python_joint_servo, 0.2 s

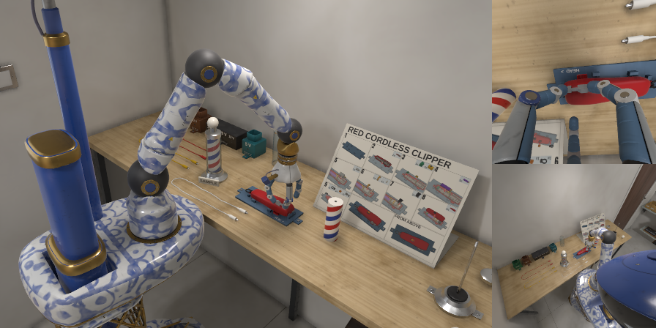R joints 23 24 2 113 -2 44 -82, 445 -152 65, -1 0 -100, 47 88 -1, 57, tips 0 -20 147, 28 16 147, -50 29 147. Torso joints 534. Base. Camera -370 -923 872, 55 65 -52, 77 -64 1
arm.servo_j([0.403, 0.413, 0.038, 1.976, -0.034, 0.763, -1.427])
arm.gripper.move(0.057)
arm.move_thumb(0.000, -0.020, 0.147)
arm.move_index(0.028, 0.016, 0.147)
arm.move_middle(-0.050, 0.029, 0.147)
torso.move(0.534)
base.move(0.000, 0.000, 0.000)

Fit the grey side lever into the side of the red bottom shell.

arm.servo_j([0.403, 0.448, 0.040, 1.988, -0.031, 0.714, -1.425])
arm.gripper.move(0.042)
arm.move_thumb(0.000, -0.016, 0.146)
arm.move_index(0.023, 0.012, 0.145)
arm.move_middle(-0.050, 0.028, 0.147)
